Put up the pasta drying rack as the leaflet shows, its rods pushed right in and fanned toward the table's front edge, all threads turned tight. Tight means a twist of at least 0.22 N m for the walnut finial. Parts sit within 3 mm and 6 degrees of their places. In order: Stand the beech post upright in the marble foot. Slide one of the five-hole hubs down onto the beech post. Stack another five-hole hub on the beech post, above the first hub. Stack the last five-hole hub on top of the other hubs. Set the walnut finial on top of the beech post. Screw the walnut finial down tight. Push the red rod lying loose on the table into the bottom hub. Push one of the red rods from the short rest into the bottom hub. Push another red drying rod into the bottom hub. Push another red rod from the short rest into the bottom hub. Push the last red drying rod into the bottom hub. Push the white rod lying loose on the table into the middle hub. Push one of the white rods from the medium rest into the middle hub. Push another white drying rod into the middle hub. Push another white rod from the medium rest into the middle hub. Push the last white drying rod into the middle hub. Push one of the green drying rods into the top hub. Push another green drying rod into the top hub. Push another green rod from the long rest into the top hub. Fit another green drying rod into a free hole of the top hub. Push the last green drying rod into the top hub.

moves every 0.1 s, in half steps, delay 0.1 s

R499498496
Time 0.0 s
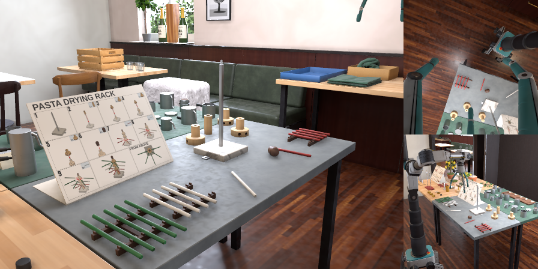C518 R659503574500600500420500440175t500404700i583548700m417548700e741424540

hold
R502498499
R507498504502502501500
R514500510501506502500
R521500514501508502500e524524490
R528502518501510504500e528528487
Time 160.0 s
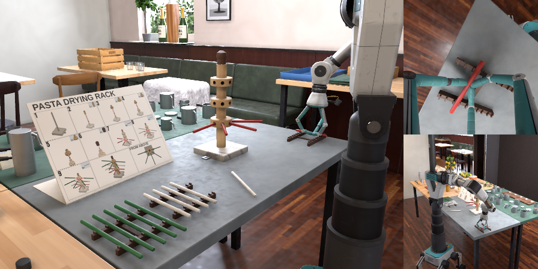C518 R617625617492599491432488427004t500486667i504504667m496504667e683489608

R455440490506472502500
R425444485508456502500
R395454481510436503500
R368458476512420503500e424526564
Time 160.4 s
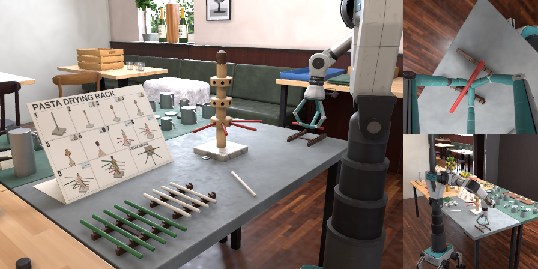C518 R611617616492599493442489419004t500486667i504504667m496504667e684487607

R350456473513410504500
R340454470516404502500
R336452471516402502500
R334452468516400500500
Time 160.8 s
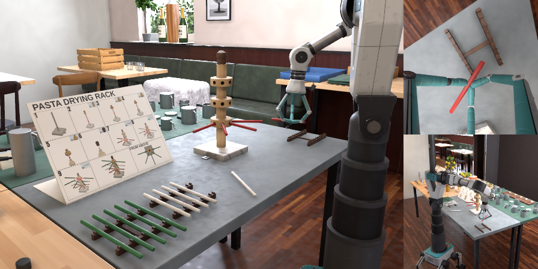C518 R585609612493600497493496400004t500486667i504504667m496504667e664493621

R336452469515402500500
R341454468515404498500
R354458472513412497500
R373464473513422497500
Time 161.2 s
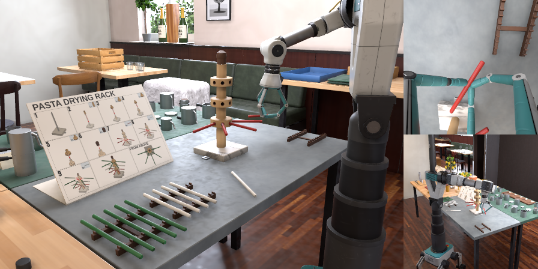C518 R562603609494600501541503409004t500486667i504504667m496504667e646497629

R397476474509440498500
R422492468506460500500e412510509
R446504469504478501500
R468508474
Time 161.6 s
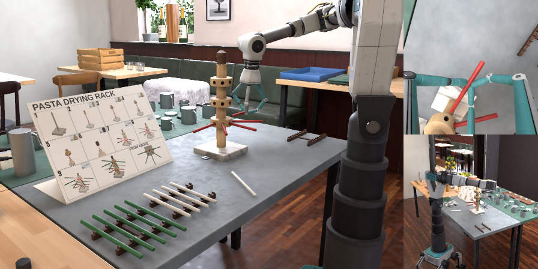C518 R543599605495600504572507431004t500486667i504504667m496504667e626501632

R486506484502496501500
hold
R499500496i493493495
hold
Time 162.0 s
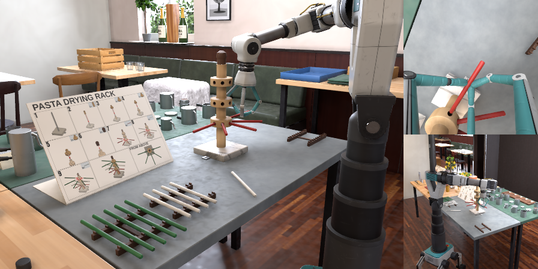C518 R539600602494600505575507434004t500486667i504504667m496504667e620501633

hold
Ri492494495
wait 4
R505496497
hold
hold
hold
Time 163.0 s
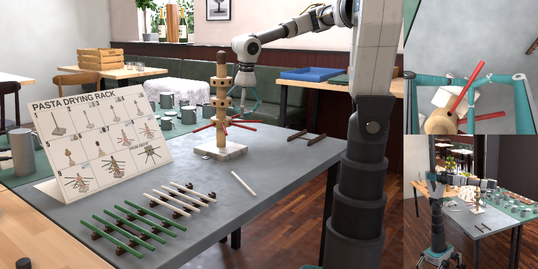C518 R539600602494600505575508434004t500486667i504504667m496504667e620501633

hold
R501498496
R500498492501502498500
R499500489
R495498488
R494498490501502498500
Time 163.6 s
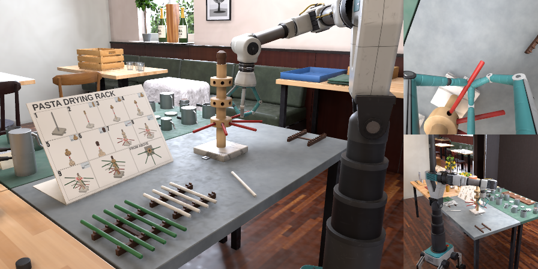C518 R539600601495600505575507434004t500486667i504504667m496504667e619501633

R496498491
R496498491
hold
R496496493
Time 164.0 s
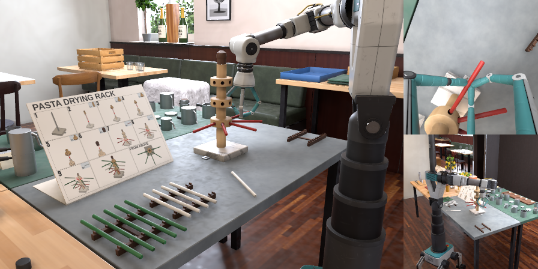C518 R538601600496600505574507433004t500486667i504504667m496504667e617502633

R494496490
R493496488
R491498487
R491498487
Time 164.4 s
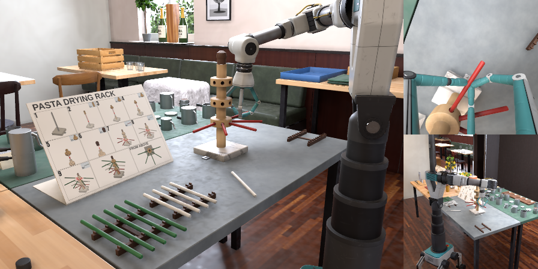C518 R537600599496600505574507433004t500486667i504504667m496504667e616502633

R491498487
R491498487
R491498487
R491498487
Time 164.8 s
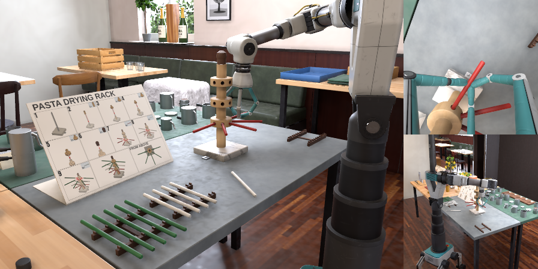C518 R535601597496600505574506433004t500486667i504504667m496504667e613502632

R491496487
R493496488
hold
hold
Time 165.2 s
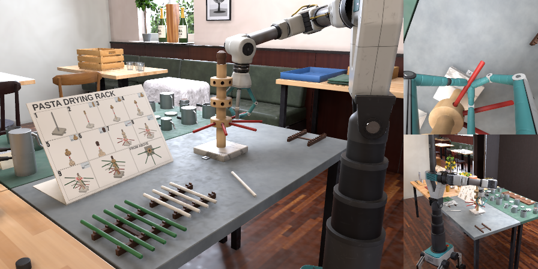C518 R534600595496600505574506433004t500486667i504504667m496504667e611503632

hold
Rt500506497i494495496m506496496
R501496496t500502499i498498499m502498499
R501494496t500499500i501500500m499500500
R501492496t500499500i501501500m499501500
R502484499t500499500i501501500m498501500
R507474498t500498500i502501500
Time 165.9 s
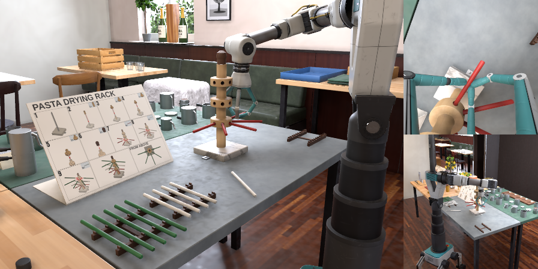C518 R534600595496600505574507433008t500484667i506505667m494505668e611502632

R516458494502496501500t500494500i507503500m494503500
R531448486500490500500t500495500i510505500m491505500
R552452469501480498500t500498500i508504500m492504500
R575464452501472496500t500502500m495502500
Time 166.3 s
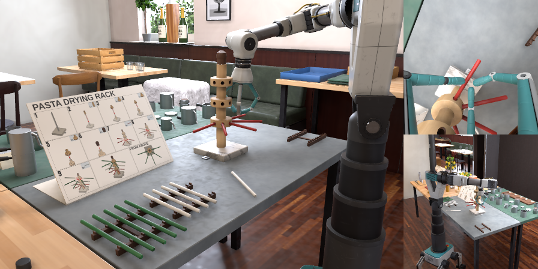C518 R536594594495600505576507436023t500478667i514509667m487509668e616501633

R597478434499462496500t500503500i501500500
R613484423499456496500
R613486423499456496500
R603488429499460496500
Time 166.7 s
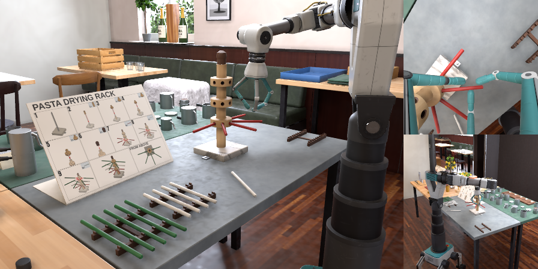C518 R549590586496600505586506450025t500481667i516510667m484510668e623500633

R583492442499468496500
R562494455499474496500
R542494470499482498500
R524496480
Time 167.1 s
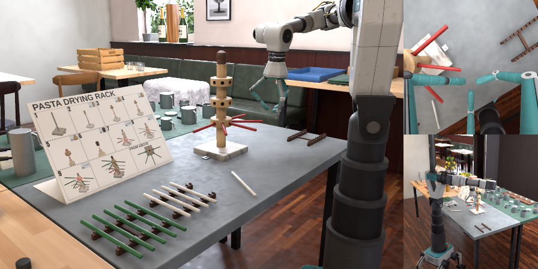C518 R564589576497600504595504468025t500481667i516510667m484510668e630499632

hold
R506498493
hold
hold
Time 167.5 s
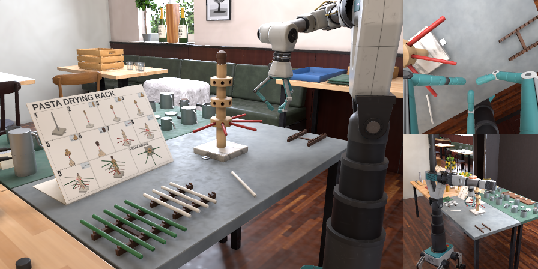C518 R567589573497600503596503473025t500481667i516510667m484510668e631499632

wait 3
B501503500
B505511500
B511524500
B517537501
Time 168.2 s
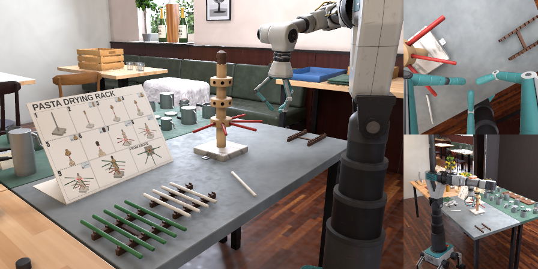C518 R567589573497600503596503472025t500481667i516510667m484510668e630499631

B521548501
B525555501
B527559501
B527559501
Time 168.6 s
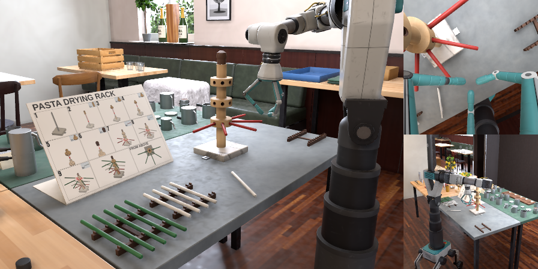C518 R553589557497600503596504473025t500481667i516510667m484510668e614500616

B526556501
B524551501
B520543501
B515533500
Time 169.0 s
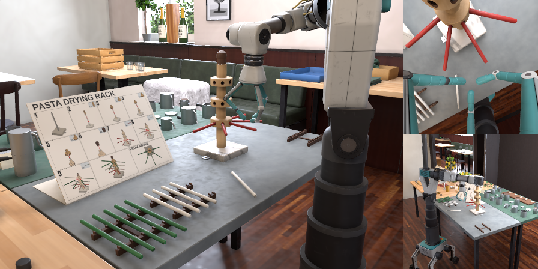C518 R534588535498600503596503473025t500481667i516510667m484510668e596499593

B510521500
hold
hold
hold
